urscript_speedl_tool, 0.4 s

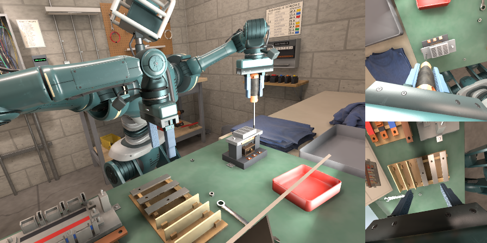R -74 228 472, 0 100 0, -59 0 81, 70. L 237 168 714, 0 100 0, -99 0 -12, 33. Base. Camera 401, -3 33 94, 99 10 0

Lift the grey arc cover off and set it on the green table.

speedl(in_tool([0.000, 0.000, 0.000, 0.00, 0.00, 0.00]), a=5) # right
rq_move(92) # right
speedl(in_tool([0.005, 0.010, 0.000, 0.00, -0.01, -2.18]), a=5) # left
rq_move(255) # left
set_base([0.000, 0.000, 0.000])
